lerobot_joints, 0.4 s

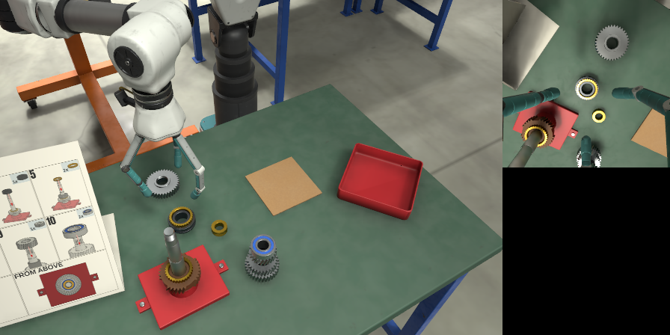R joints 112 65 -95 102 97 -97 -51, 589 -405 140, 1 0 -100, 1 100 0, 85, tips 0 -49 200, 42 24 199, -43 25 199. Torso joints 251. Base. Camera 1122 -508 765, -59 30 -75, 46 89 -1
{"j1.pos": 112.3, "j2.pos": 64.9, "j3.pos": -94.6, "j4.pos": 102.3, "j5.pos": 97.5, "j6.pos": -97.1, "j7.pos": -51.5, "grip.pos": 49, "thumb_x.pos": 0.0, "thumb_y.pos": -49.5, "thumb_z.pos": 199.5, "index_x.pos": 42.1, "index_y.pos": 24.2, "index_z.pos": 199.0, "middle_x.pos": -42.8, "middle_y.pos": 24.5, "middle_z.pos": 199.0, "t1.pos": 250.7, "forward.pos": 0.0, "left.pos": 0.0, "turn_left.pos": 0.0}

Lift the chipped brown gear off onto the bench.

{"j1.pos": 116.4, "j2.pos": 54.0, "j3.pos": -90.6, "j4.pos": 81.1, "j5.pos": 98.5, "j6.pos": -106.3, "j7.pos": -61.1, "grip.pos": 49, "thumb_x.pos": 0.0, "thumb_y.pos": -49.4, "thumb_z.pos": 199.6, "index_x.pos": 42.5, "index_y.pos": 24.5, "index_z.pos": 199.0, "middle_x.pos": -43.2, "middle_y.pos": 24.7, "middle_z.pos": 199.0, "t1.pos": 250.7, "forward.pos": 0.0, "left.pos": -0.1, "turn_left.pos": 0.0}
